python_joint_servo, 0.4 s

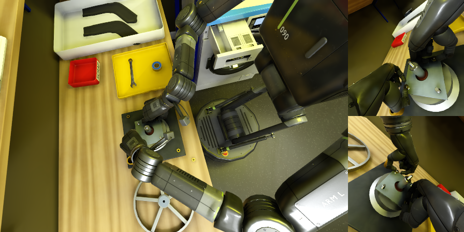R joints 45 16 -71 98 10 -82 68, 476 8 71, 7 1 -100, 100 6 7, 8, tips 17 30 106, 18 63 107, 7 43 74, -10 40 66, -21 39 60. L joints 59 30 -72 75 79 -45 -24, 556 81 72, 5 -6 -100, -52 85 -8, 8, tips 11 -30 106, 18 -63 108, 7 -43 74, -10 -40 66, -21 -39 59. Torso joints 369. Base. Camera 411 221 710, -2 -31 -95, -97 23 -6
right.servo_j([0.792, 0.285, -1.234, 1.718, 0.167, -1.430, 1.185])
right.gripper.move(0.008)
right.move_thumb(0.017, 0.030, 0.106)
right.move_index(0.018, 0.063, 0.107)
right.move_middle(0.007, 0.043, 0.074)
right.move_ring(-0.010, 0.040, 0.066)
right.move_little(-0.021, 0.039, 0.060)
left.servo_j([1.023, 0.530, -1.254, 1.307, 1.376, -0.779, -0.421])
left.gripper.move(0.008)
left.move_thumb(0.011, -0.030, 0.106)
left.move_index(0.018, -0.063, 0.108)
left.move_middle(0.007, -0.043, 0.074)
left.move_ring(-0.010, -0.040, 0.066)
left.move_little(-0.021, -0.039, 0.059)
torso.move(0.369)
base.move(0.000, 0.000, 0.000)

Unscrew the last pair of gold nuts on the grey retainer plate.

right.servo_j([0.794, 0.281, -1.233, 1.703, 0.171, -1.424, 1.181])
right.move_thumb(0.016, 0.030, 0.106)
right.move_index(0.018, 0.062, 0.107)
right.move_ring(-0.010, 0.040, 0.067)
left.servo_j([1.016, 0.540, -1.225, 1.249, 1.450, -0.796, -0.528])
left.gripper.move(0.007)
left.move_thumb(0.018, -0.030, 0.106)
left.move_little(-0.021, -0.039, 0.060)
base.move(-0.001, -0.001, -0.004)
